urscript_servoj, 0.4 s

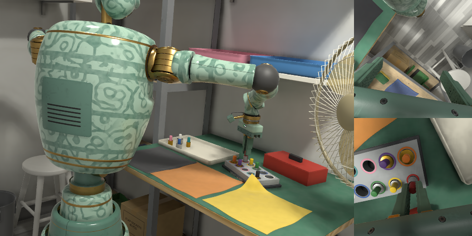R joints 75 90 -89 106 -119 79 -135, 370 -498 75, 0 1 -100, 76 65 1, 13. L joints 108 49 -91 138 132 -108 124, 341 169 233, 0 0 -100, 0 100 0, 110. Torso joints 281. Base. Camera -1096 -669 519, 93 30 -22, 33 -94 8
servoj([1.3159, 1.5704, -1.5577, 1.8575, -2.0748, 1.3799, -2.3588]) # right
rq_move(226) # right
servoj([1.8849, 0.8491, -1.5941, 2.4047, 2.3037, -1.8924, 2.1612]) # left
rq_move(0) # left
set_torso([0.281])
set_base([0.000, 0.000, 0.0000])

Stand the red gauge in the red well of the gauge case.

servoj([1.3005, 1.5557, -1.5664, 1.8385, -2.0706, 1.3506, -2.3504]) # right
rq_move(255) # right
set_base([0.000, 0.000, 0.0003])
